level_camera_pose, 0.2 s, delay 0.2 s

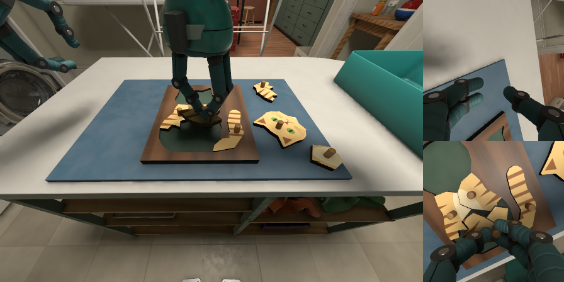R -16 156 213, 2 100 1, 90 -2 -44, 2, tips 0 -10 145, 12 9 147, -12 9 147. L -286 98 314, -1 80 60, 30 -57 76, 26, tips 0 22 146, 12 -21 147, -12 -21 147. Base. Head 0 50. Camera 240, 0 77 64, 100 0 0
R496539303502600501590498456002t500500500i500500500m500500500 L428525328499580560530443576026t500500500i500500500m500500500 B500500500 E500500

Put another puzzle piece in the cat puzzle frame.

R482541297501600500558499419000t500503499i500498499m500498499 Lm500499500
